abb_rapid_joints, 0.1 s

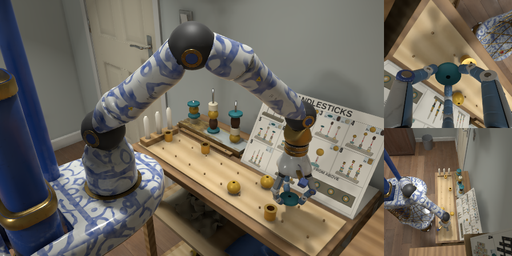R joints 65 42 27 96 -24 48 -132, 407 -356 85, 0 0 -100, -26 97 0, 47, tips 0 -31 147, 27 16 146, -28 17 147. Torso joints 501. Base. Camera -252 -702 688, 58 66 -47, 74 -67 -4
MoveAbsJ [64.8,42.3,26.7,95.5,-24.3,47.7,-132.4], vmax, fine, tool0;
g_MoveTo 47.4;
Set_thumb [0.0,-31.5,146.8];
Set_index [27.1,15.9,146.5];
Set_middle [-27.7,16.6,146.7];
Set_torso [501.3];
Set_base [0.0,0.0,0.0];

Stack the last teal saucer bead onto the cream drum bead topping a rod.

MoveAbsJ [61.0,37.3,28.1,99.0,-22.4,49.1,-127.3], vmax, fine, tool0;
g_MoveTo 32.6;
Set_thumb [0.0,-22.1,144.0];
Set_index [16.0,9.3,142.8];
Set_middle [-16.3,9.8,142.9];
